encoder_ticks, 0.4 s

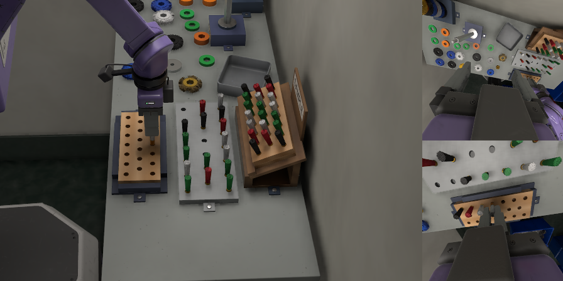R joints 150 0 18 121 -9 -36 44, 413 -145 78, 0 0 -100, -5 -100 0, 12. L joints 140 2 21 53 20 -108 51, 603 160 339, 0 0 -100, 0 -100 0, 94. Torso joints 686. Base. Camera 377 -1230 1082, 11 71 -69, 99 -12 3
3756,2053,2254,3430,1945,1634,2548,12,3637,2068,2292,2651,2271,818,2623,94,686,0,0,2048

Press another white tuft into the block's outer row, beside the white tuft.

3729,2042,2247,3423,1935,1663,2542,0,3632,2066,2293,2645,2273,815,2624,94,686,0,0,2048
